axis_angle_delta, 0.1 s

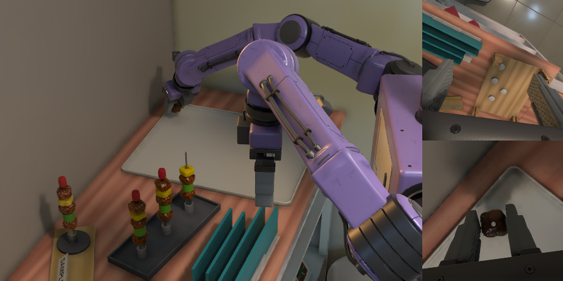R 640 -633 57, 32 -44 -84, -81 -59 0, 34. L 342 164 402, 0 0 -100, 0 100 0, 94. Base. Camera 313 1070 1089, 11 -82 -56, -99 -11 -3

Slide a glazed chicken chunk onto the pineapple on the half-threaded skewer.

right position: -1.3 5.4 3.8; rotation: 0.00 0.00 1.00 3.5; gripper: 3.0
left position: -0.1 0.1 0.0; rotation: -0.69 -0.72 -0.02 0.1
base: 0.0 0.0 0.0
